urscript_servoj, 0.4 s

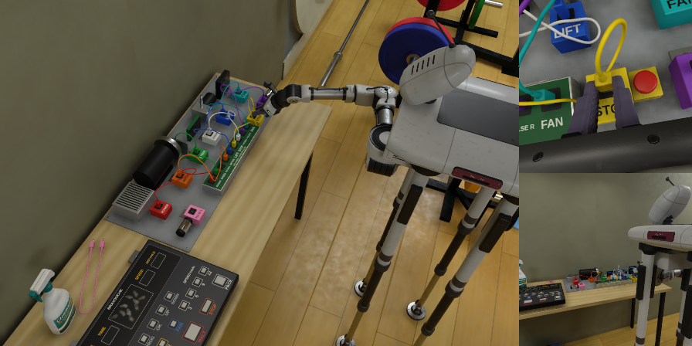R joints 84 86 -94 106 64 -46 31, 817 -251 920, 71 0 -71, 0 -100 0, 17. Torso joints 647. Base. Camera 209 1309 2415, 23 -62 -75, -92 -39 4
servoj([1.4636, 1.5031, -1.6458, 1.8417, 1.1153, -0.8032, 0.5398])
rq_move(216)
set_torso([0.647])
set_base([0.000, 0.000, 0.0000])

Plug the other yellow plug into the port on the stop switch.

servoj([1.4532, 1.4892, -1.6618, 1.8265, 1.1051, -0.8034, 0.5355])
rq_move(255)
set_base([0.000, 0.000, 0.0002])
